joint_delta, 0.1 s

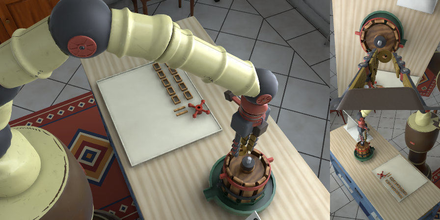R joints 32 28 25 75 0 52 59, 587 -359 269, -1 1 -100, -100 2 1, 35. Torso joints 385. Base. Camera 127 -645 1163, 34 48 -81, 78 -62 -5

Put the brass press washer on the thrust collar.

R511535486461498515491491 B500500500
